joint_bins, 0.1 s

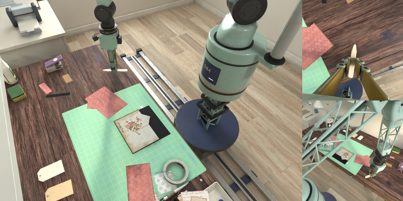R joints 32 47 123 5 10 -7, 567 -332 53, 1 1 -100, -50 -86 -2, 21. Torso joints 159. Camera 851 586 839, -33 -57 -75, -87 50 0

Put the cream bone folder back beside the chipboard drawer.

131 130 129 129 123 111 22 128
